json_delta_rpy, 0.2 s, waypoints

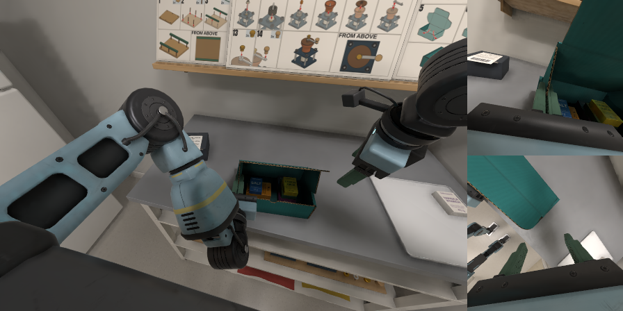R 466 -172 249, 29 3 -96, 86 -45 25, 74. L 490 80 103, 99 10 -5, 10 -100 2, 2. Base. Head 14 44. Camera 170 20 515, 70 17 -69, 24 -97 0

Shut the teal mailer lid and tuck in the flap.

{"right": {"position": {"x": 27.0, "y": 55.8, "z": 24.4}, "rotation": {"roll": -5.4, "pitch": 4.7, "yaw": 19.9}, "grip": 0.75}, "left": {"position": {"x": -0.3, "y": -0.4, "z": -1.2}, "rotation": {"roll": 0.0, "pitch": 0.2, "yaw": -0.3}, "grip": 0.00}, "base": {"forward": 0.0, "left": -0.3, "turn_left": 0.0}, "head": {"pan": -0.1, "tilt": 0.0}}
